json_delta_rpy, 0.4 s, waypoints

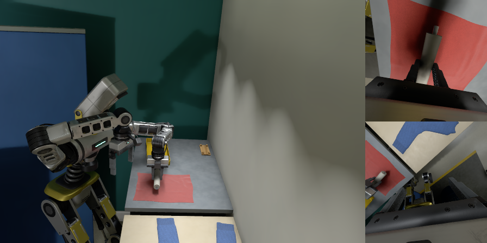R 363 -177 300, 0 0 -100, 0 -100 0, 110. L 349 162 55, 1 1 -100, 89 46 1, 32. Base. Camera 982 -1072 930, -36 86 -37, 91 41 8

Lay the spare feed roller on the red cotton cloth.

{"right": {"position": {"x": -0.2, "y": 0.5, "z": 0.3}}, "left": {"position": {"x": -0.6, "y": -7.8, "z": -30.2}, "rotation": {"roll": -0.3, "pitch": 0.0, "yaw": 0.0}, "grip": 0.00}, "base": {"forward": -0.1, "left": 0.0, "turn_left": 0.0}}
